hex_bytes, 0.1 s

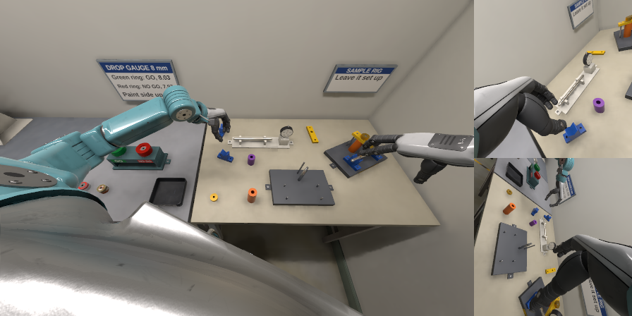R 369 318 206, 22 95 22, -71 0 70, 96, tips 15 -12 123, 21 106 124, 4 106 125. L -51 439 421, 22 97 -9, -39 0 -92, 36, tips 15 -22 125, 21 -73 125, 4 -72 125. Base. Head 25 55. Camera 1400, 0 82 58, 100 0 0

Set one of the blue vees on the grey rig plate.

82D80687A8008008000008008008008008008008008008007E38048788008008009F3800800800800800800800800800800800800800800
